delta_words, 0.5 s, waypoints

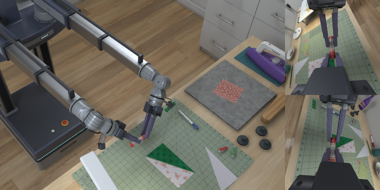R 13 1246 799, 69 72 11, 55 -42 -72, 18. L 52 1246 829, -28 72 -63, -55 42 72, 19. Camera 1348, 3 76 65, 100 -3 0

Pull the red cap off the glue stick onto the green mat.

R left 1 down 1 near 1 tipaway 0 close 18 L right 30 away 25 ccw 1 close 19
